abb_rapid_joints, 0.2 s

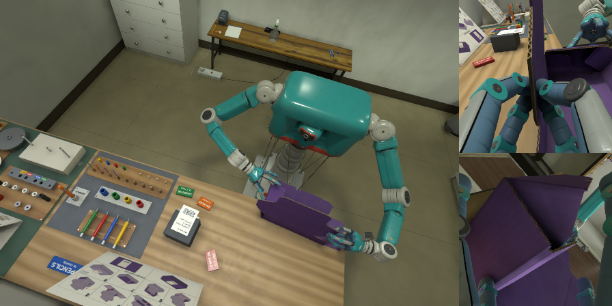R joints 28 53 -35 119 97 -40 -42, 412 -100 66, 19 91 -37, 6 36 93, 126, tips 0 -73 123, 73 0 123, 0 73 123, -74 0 124. L joints 45 42 -25 70 -41 71 -135, 553 174 146, 5 -100 -1, -80 -4 60, 0, tips 0 7 122, 8 0 122, 0 -7 123, -8 0 123. Torso joints 362. Base. Camera 920 -202 1077, -51 -12 -85, -36 93 8
T_ROB_R: MoveAbsJ [28.3,52.7,-35.0,118.7,96.7,-40.2,-41.8], vmax, fine, tool0;
T_ROB_R: g_MoveTo 126.1;
T_ROB_R: Set_thumb [0.0,-72.9,123.4];
T_ROB_R: Set_index [72.6,0.0,123.3];
T_ROB_R: Set_middle [0.0,72.6,123.1];
T_ROB_R: Set_ring [-74.2,0.0,123.7];
T_ROB_L: MoveAbsJ [44.9,42.0,-25.2,70.3,-41.2,70.5,-134.7], vmax, fine, tool0;
T_ROB_L: g_MoveTo 0.0;
T_ROB_L: Set_thumb [0.0,6.5,121.8];
T_ROB_L: Set_index [8.4,0.0,122.1];
T_ROB_L: Set_middle [0.0,-6.8,122.9];
T_ROB_L: Set_ring [-7.8,0.0,123.0];
Set_torso [362.2];
Set_base [0.0,0.0,0.0];

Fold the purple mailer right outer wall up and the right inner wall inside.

T_ROB_R: MoveAbsJ [25.7,51.5,-34.7,119.0,94.6,-37.2,-46.8], vmax, fine, tool0;
T_ROB_R: Set_thumb [0.0,-72.8,123.5];
T_ROB_R: Set_index [72.5,0.0,123.4];
T_ROB_R: Set_middle [0.0,72.4,123.2];
T_ROB_R: Set_ring [-72.7,0.0,123.2];
T_ROB_L: MoveAbsJ [44.9,41.9,-25.3,70.2,-41.4,70.4,-134.8], vmax, fine, tool0;
T_ROB_L: Set_thumb [-1.0,-11.4,109.0];
T_ROB_L: Set_index [-14.6,-2.0,106.1];
T_ROB_L: Set_middle [-3.0,23.3,97.9];
T_ROB_L: Set_ring [23.2,-2.0,96.0];
